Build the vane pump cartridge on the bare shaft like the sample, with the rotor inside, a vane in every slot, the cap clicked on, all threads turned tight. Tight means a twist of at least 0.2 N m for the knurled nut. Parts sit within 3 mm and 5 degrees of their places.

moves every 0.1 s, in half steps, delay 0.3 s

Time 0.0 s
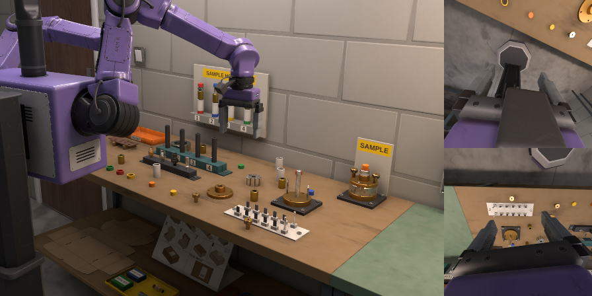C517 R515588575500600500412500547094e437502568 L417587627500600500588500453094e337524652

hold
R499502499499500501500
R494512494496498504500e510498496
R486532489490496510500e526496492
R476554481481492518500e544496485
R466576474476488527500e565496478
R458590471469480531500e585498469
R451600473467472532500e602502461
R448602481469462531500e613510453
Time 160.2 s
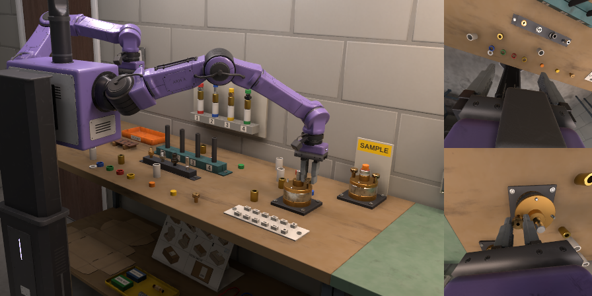C517 R574637612500600500421500561024e499544602 L416587695500600500586500448094e337524723

R501500501500660500500
R499500501500660500500
R499500501500660500500
R499498501500662500500
R501498501500654500500
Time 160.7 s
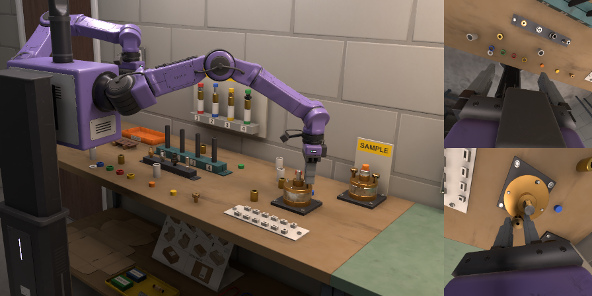C517 R574637613500600500516500599025e499544609 L416587695500600500586500448094e337524723

R501498501500614500500
hold
R501500501500528500500
hold
hold
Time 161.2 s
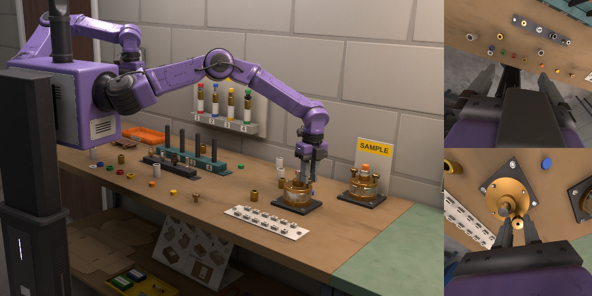C517 R574637613500600500593500538025e498545615 L416587695500600500586500448094e337524723

hold
R500500500500502500510
R500500500500502500507
hold
hold
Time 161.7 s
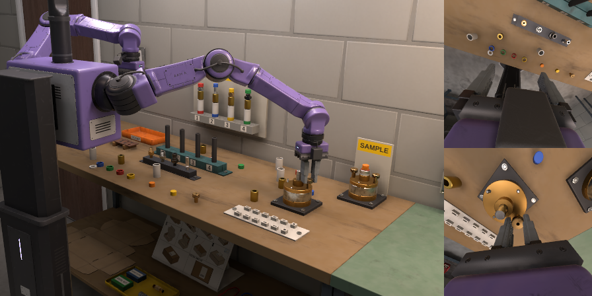C517 R574637613500600500596500527024e498546616 L416587695500600500586500448094e337524723

R500494500
R500472500
R494448500500494500500
R470438501499460499500
R439442504497422497500
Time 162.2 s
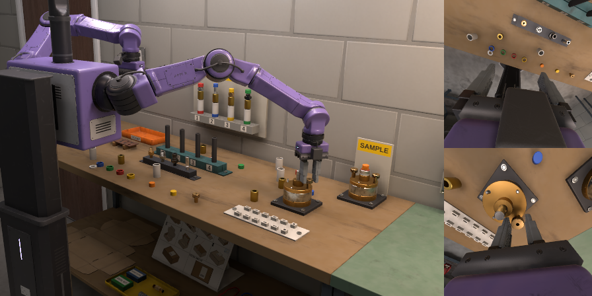C517 R574637613500600500596500526031e498546616 L416587695500600500586500448094e337524723

R412460505496386496500
R397478504494368494511
R391494503494358494500
R390506505494354494500e444416452
R390512508497354494500e448430436
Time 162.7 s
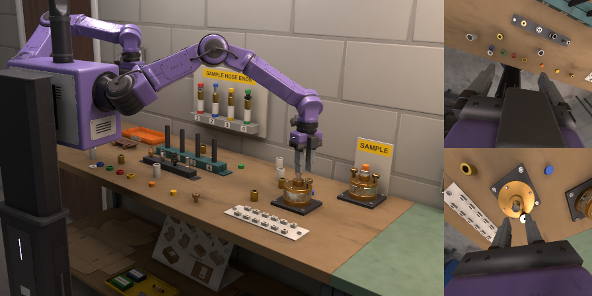C517 R567628613502600499583499555031e493532616 L416587695500600500586500448094e337524723

R390516511497354494500e452442423
R388516512500354494500e455454426
R390518513501352493500e459460442
R388520512503352494500e462468459
R388522512506354494500e468474470
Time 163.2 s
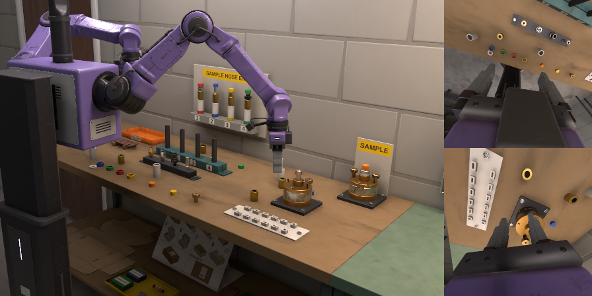C517 R546628614507600500502500600042e481516607 L416587695500600500586500448094e337524723

R385526512506354497500e473480473
R385526509506354497500e479486473
R385528509507354499500e485492479
R384528508508354500500e490496487
R384532508507354501500e499500493
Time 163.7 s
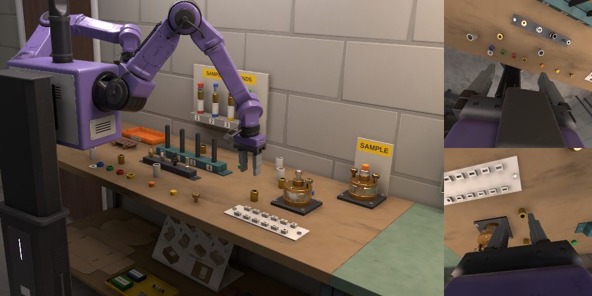C517 R524632617507599510417500556042e474509598 L416587695500600500586500448094e337524723

R385534506508352503500e509504497
R385538506507352504500e515510510
R385542503506358506500e521514519
R398546502504388504500e528520523
R418544502504424504500e531524523
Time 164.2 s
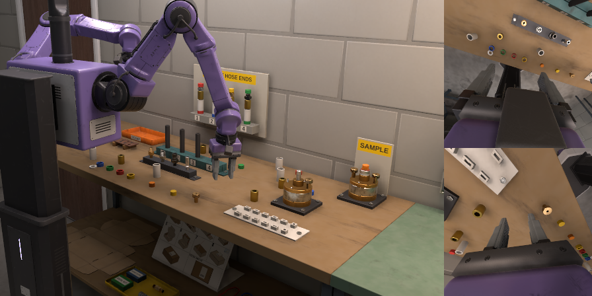C517 R502638619494599515408500461042e472508595 L416587695500600500586500448094e337524723

R448532501503460503500e524518516
R472518500e514512509
R489508500
hold
hold
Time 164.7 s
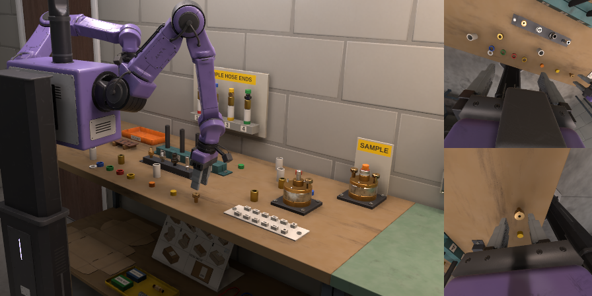C517 R483646619482598509455500410042e477512599 L416587695500600500586500448094e337524723

hold
R500514500
R501530501
R501542501
R501542501
R500532500
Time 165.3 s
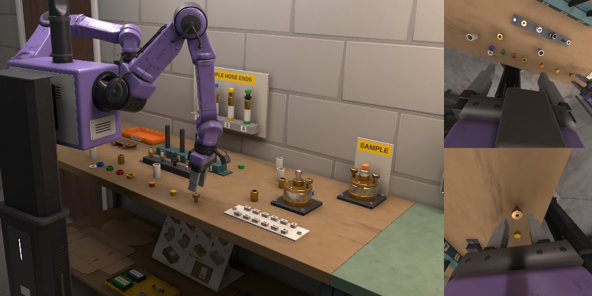C517 R482648619481598509458500409042e478513599 L416587695500600500586500448094e337524723

hold
hold
hold
R499500501
hold
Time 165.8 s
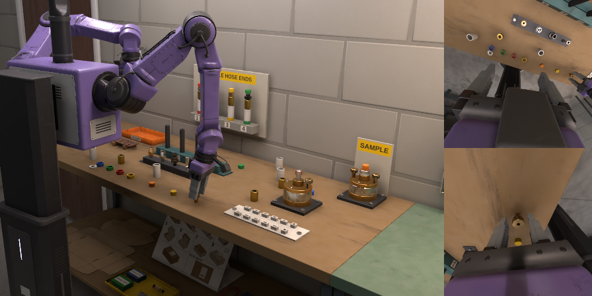C517 R482655620481598509457500410042e484518601 L416587695500600500586500448094e337524723

R500500500500500500460
R500498500500500500460
R500498500500500500460
hold
R500496500
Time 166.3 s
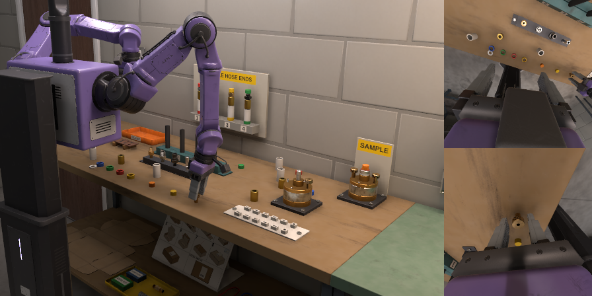C517 R482655620481598509457500409026e485519601 L416587695500600500586500448094e337524723

R500476500
R500450500
R510418501500502500500
R524398502500506500500
R558404505500516500500e428444484
R593424506499526501500e456468510
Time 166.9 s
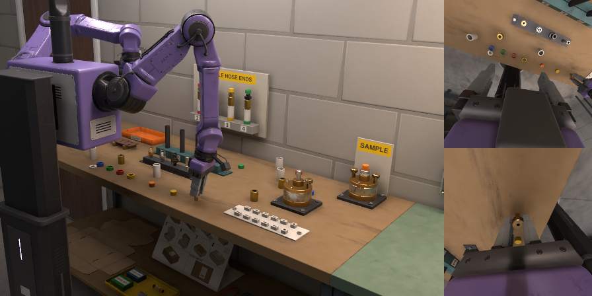C517 R482652620481598509458500409024e482516600 L416587695500600500586500448094e337524723

R623446511499534501500e487490538
R639460512500538500500e508506554
R643468514501538499500e524516550
R643470514501538499500e534526537
R643472514501540499500e544534524
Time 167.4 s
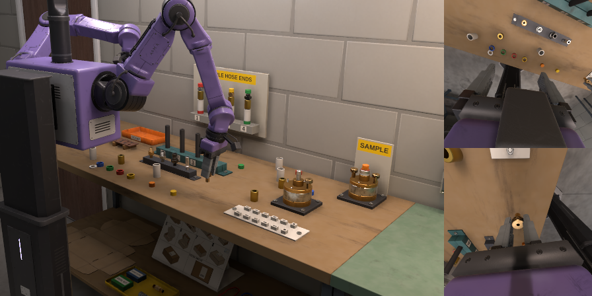C517 R491636620482598510450500414024e471507599 L415587695500600500586500448094e337524723

R644474512501540499500e547540519
R644478512501540499500
R644480512500540500500
R643478511499540499500
R641478509499538499500
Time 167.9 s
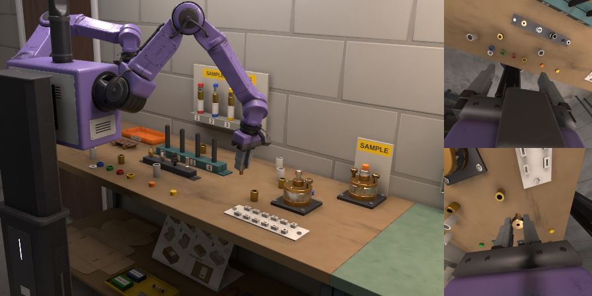C517 R522630623485598515427500432024e477511606 L416587695500600500586500448094e337524723

R627486509500532497500
R606498508500524497500
R569526505501516499500
R538548502
R514556500
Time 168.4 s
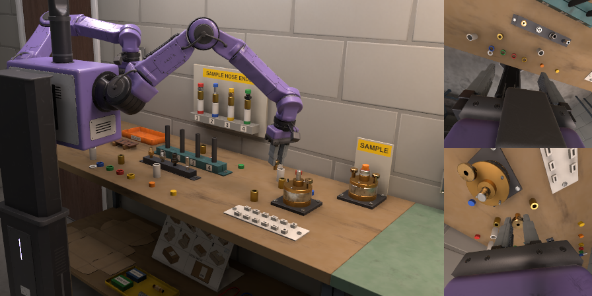C517 R547626625489598518413499451024e488523609 L416587695500600500586500448094e337524723

R503548500
R500530500
hold
hold
hold
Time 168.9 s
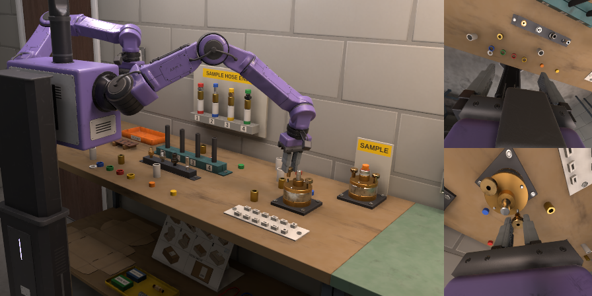C517 R559633625491598519409500459024e494533609 L416587695500600500586500448094e337524723

hold
hold
R499504499
R499508499500504500500
R500510500500528500500
R499506501500558500500
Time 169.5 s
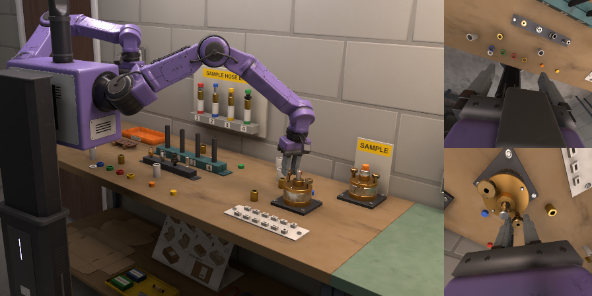C517 R559635625491598519409500459024e495534609 L416587695500600500586500448094e337524723

R500502500500580500500
R500502500500592500500
R500502500500594500500
R500502500500596500500
R499504499501600501500
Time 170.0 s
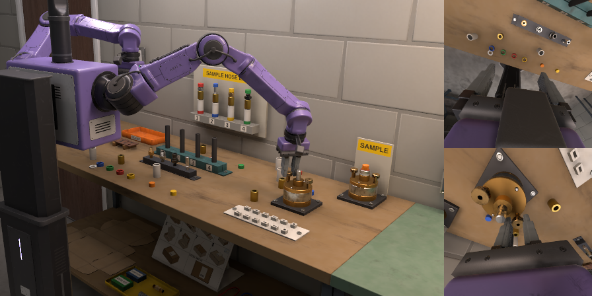C517 R559636625495598520403500475024e494532610 L416587695500600500586500448094e337524723

R499504499501598501500e478488552
R499504499501598501500
R497502500501596501500
R497502500500596503500
R497502500500592503500
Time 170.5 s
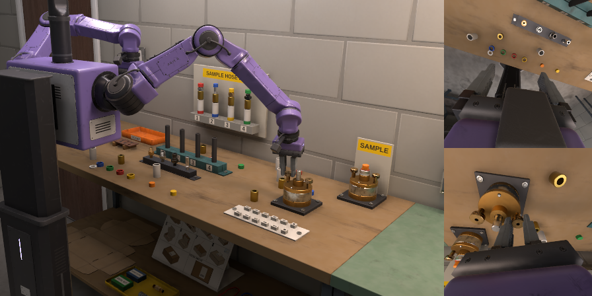C517 R559636626510598519410501544024e490528617 L416587695500600500586500448094e337524723

R497502500501568501500
hold
hold
hold
hold
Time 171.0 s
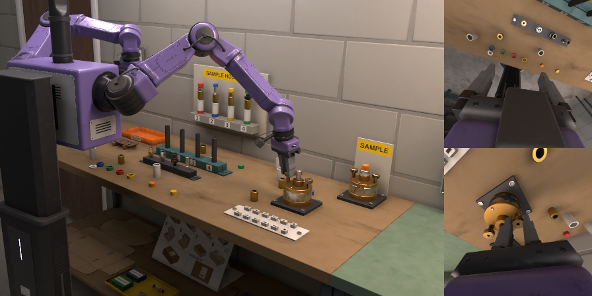C517 R559636626519598510449501586024e485528628 L416587695500600500586500448094e337524723

hold
R497502500500472503510
R497502500499444504507
R497502500497422506500e521502459
R500500500497412506500
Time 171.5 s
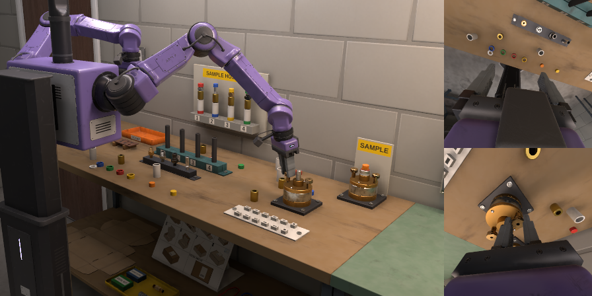C517 R559636626520598508459501591024e485528630 L416587695500600500586500448094e337524723

R500500500496410504500
R500500500496410504500
R499498501496410501500
R500498500496410501500
R500498500496410501500e514514477
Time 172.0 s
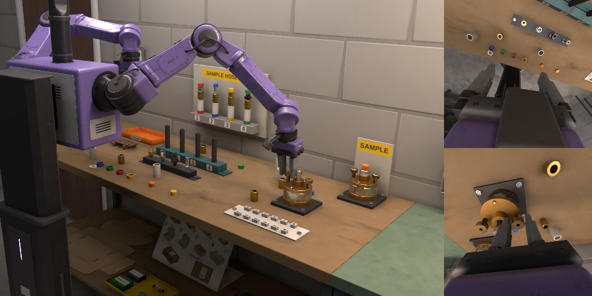C517 R559636625510598514419500559031e488528623 L416587695500600500586500448094e337524723

R500500500496410501500
R503502500494410500500
R501500501494410500500
R500498500493412499500
R499498499494412497500
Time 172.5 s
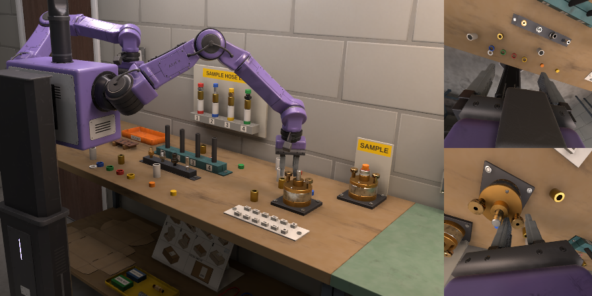C517 R559636626500599514400500501031e491530616 L416587695500600500586500448094e337524724

R499498499494412497500
R500500500497410497500
R501498501496410496500e504506493
R500500500496410496500
R500498500496410496500
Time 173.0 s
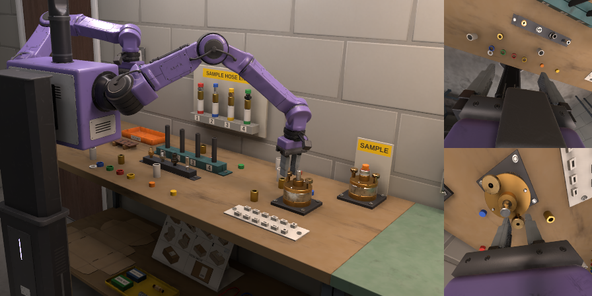C517 R559636625494599508417500444031e493533613 L416587695500600500586500448094e337524724

R499498501499410496500
R500498500499410496500
R500498500500410494500
R500500500500410494500e499494484
R499498501500410494500e500496472
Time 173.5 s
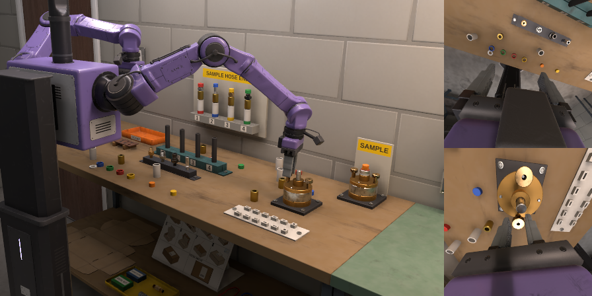C517 R559636626494600502465500406031e494534611 L416587695500600500586500448094e337524723

R497500500500410494500e505502451
R497500500501412496500e508510425
R500498500503412494500e509520410
R500498500503416494500e509528410
R501500501501438496500
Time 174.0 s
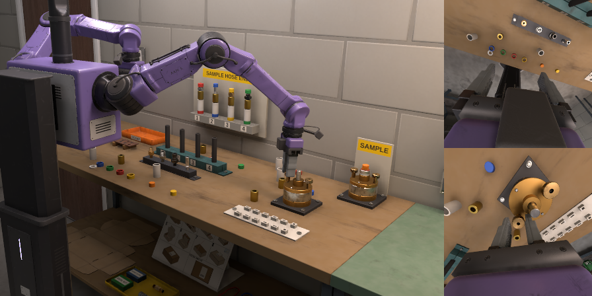C517 R558636626497600499526500403031e494533606 L416587695500600500586500448094e337524723

R501498501500472497469
R501500501501534499500
R499500501500590500500
R499500501500632500500
R499500501500652500500
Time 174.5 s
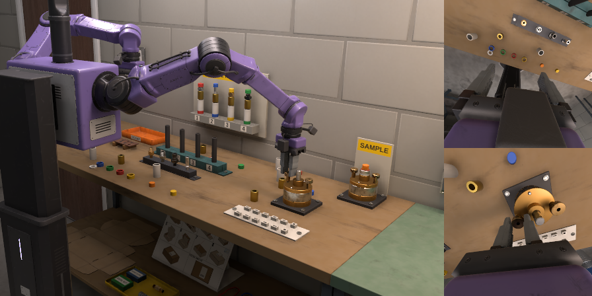C517 R559636625500600500564500423025e496537592 L416587695500600500586500448094e337524724

R499500501500658500500
R499500501500660500500
R499500501500660500500
R499500501500660500500
R499500501500662500500
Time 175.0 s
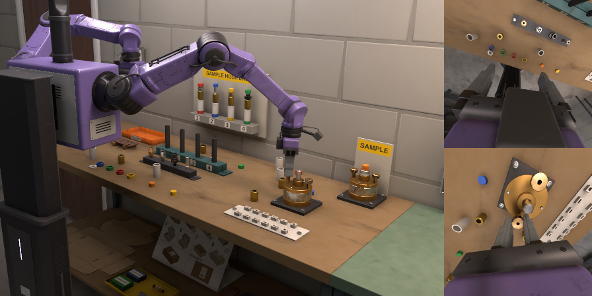C517 R559636625500600500480500402025e495533600 L416587695500600500586500448094e337524723

R499500501499662499500
R499500501499662499500
R499500501499660501500
R499500501500660500500
R499500501500660500500
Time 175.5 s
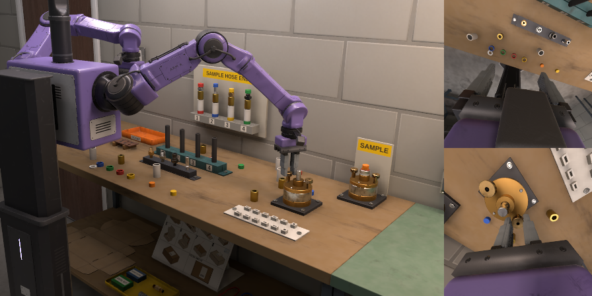C517 R559636625500600500404500473025e493531611 L416587695500600500586500448094e337524723

R499500501500660500500
R499500501500660500500e490516555
R499500501500660500500
R499500501500660500500
R499500501500662500500
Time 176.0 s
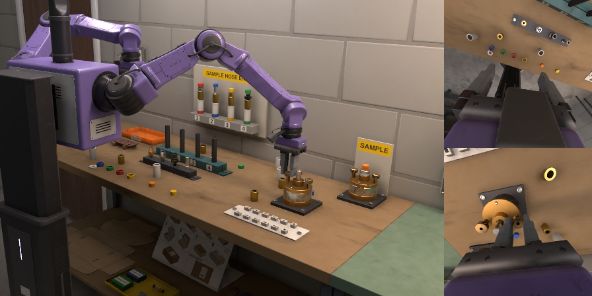C517 R559636625500600500431500573025e491531622 L416587695500600500586500448094e337524723

R499500501500662500500
R499500501500662500500
R499500501500660500500e493522538
R499500501500660500500
R499500501500652500500
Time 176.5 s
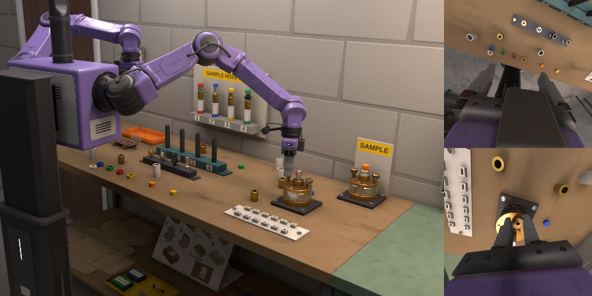C517 R559636625500600500533500594025e489534631 L416587695500600500586500448094e337524723

R500500503500612500500
R500500503500566500500
hold
hold
hold
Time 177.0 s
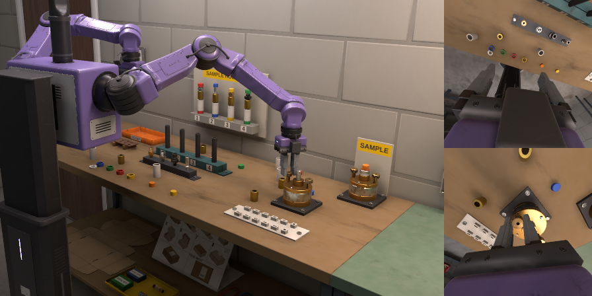C517 R559636625500600500596500526025e487538637 L416587695500600500586500448094e337524723

hold
R499500501500450500510
R499500501500402500507e503490486
R500500500500362500500
R500500500500346500500
